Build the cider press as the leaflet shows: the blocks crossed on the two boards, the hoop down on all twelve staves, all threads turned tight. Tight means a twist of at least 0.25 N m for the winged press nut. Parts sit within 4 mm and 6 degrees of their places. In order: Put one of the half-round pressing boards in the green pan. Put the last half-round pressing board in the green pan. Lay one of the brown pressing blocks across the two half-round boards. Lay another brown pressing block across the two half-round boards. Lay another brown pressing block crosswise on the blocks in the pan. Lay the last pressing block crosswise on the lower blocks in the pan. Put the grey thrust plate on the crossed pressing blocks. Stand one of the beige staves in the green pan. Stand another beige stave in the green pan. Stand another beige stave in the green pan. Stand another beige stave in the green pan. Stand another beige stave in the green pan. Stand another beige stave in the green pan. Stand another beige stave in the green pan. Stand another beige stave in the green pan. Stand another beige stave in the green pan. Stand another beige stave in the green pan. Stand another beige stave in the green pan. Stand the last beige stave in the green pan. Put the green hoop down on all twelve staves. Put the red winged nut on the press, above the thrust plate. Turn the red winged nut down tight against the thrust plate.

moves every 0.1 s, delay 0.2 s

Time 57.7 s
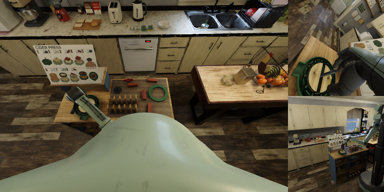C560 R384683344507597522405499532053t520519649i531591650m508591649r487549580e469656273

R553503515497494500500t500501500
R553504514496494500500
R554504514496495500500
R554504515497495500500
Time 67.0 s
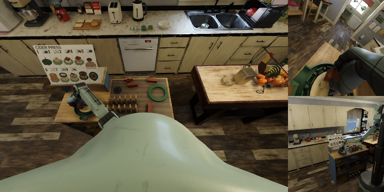C560 R365707346500600499400500502028t519533648i530580649m509580649r487551568e456643290

R499509500
R500503500t502525492i499488497m499488496
hold
hold
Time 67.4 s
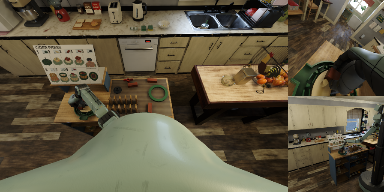C560 R365711346500600499400500502028t520533648i530580649m509580649r487551568e456642291

Rt501513497i499494499m499494498
R500500500t501500500i499500500m500499500
Rt500499500m501500500
Ri500501500m501501500
Rt500500499
R500497500t500499500i500501500m500501500
R500486500t500496500i500504500m500504500
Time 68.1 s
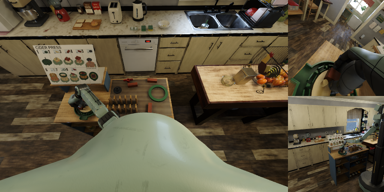C560 R365711346500600499400500502032t519530648i530582650m509582649r487551568e456642291

R501472500t500496500
R504459500500501500500r500500501
R510452500499503500500t500498500r500498506
R520453500498506499500i500501500m499501500r500499506
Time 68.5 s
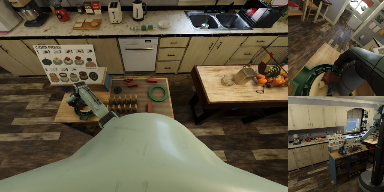C560 R365702346500600499400500502039t519527648i530585650m509585649r487551568e457643290

R526460500498508499500r500499506
R518477500r500499506
R506493500r500499505
R500500500499500499500r500499504
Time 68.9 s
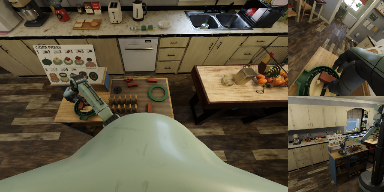C560 R374684346500600498401500511042t519526648i530586650m508586649r487550574e461647288

hold
hold
Rt500496501i500506501m500502501r500499502
Rt500484503i499519503m500512502r500498516
